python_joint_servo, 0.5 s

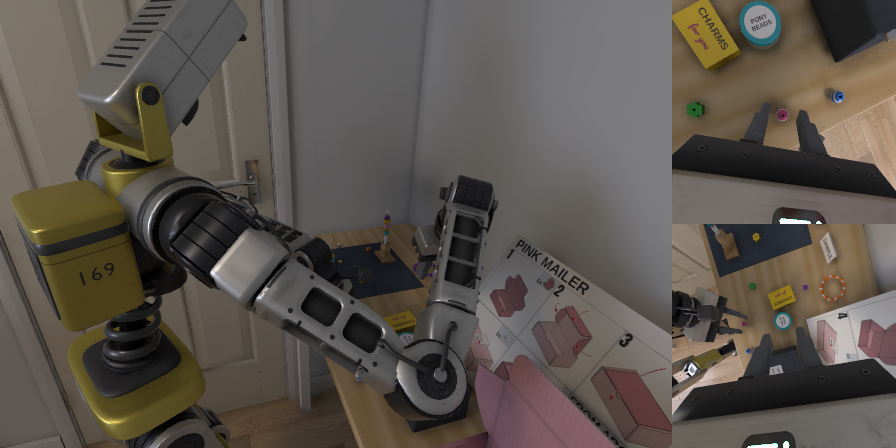R joints 35 55 -13 108 81 -100 152, 444 -296 224, 22 36 -91, 86 -52 0, 34. L joints 54 -1 -88 89 -136 69 26, 353 -172 35, 18 -38 -91, -90 -43 0, 37. Torso joints 449. Base. Camera -157 -646 648, 63 65 -44, 72 -69 0
right.servo_j([0.608, 0.958, -0.230, 1.877, 1.406, -1.747, 2.651])
right.gripper.move(0.034)
left.servo_j([0.948, -0.021, -1.534, 1.547, -2.380, 1.200, 0.454])
left.gripper.move(0.037)
torso.move(0.449)
base.move(0.000, 0.000, 0.000)

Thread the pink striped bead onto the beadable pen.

left.servo_j([0.920, -0.026, -1.556, 1.500, -2.403, 1.153, 0.440])
